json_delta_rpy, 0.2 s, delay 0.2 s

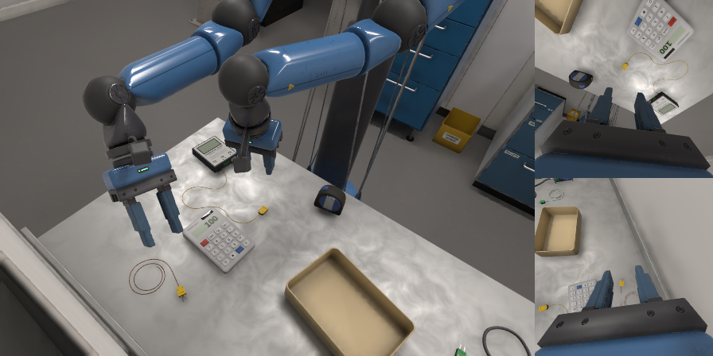R 742 -240 202, 44 53 -72, 86 -48 18, 40. L 526 -149 195, -22 7 -97, 1 -100 -7, 40. Base. Camera 977 -9 688, -64 -17 -75, -33 94 7

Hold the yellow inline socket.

{"right": {"position": {"x": 1.1, "y": 0.9, "z": -2.7}, "rotation": {"roll": 2.8, "pitch": 2.0, "yaw": -2.9}}, "left": {"position": {"x": -0.6, "y": 0.3, "z": -2.0}, "rotation": {"roll": -1.2, "pitch": 0.4, "yaw": -5.1}}}
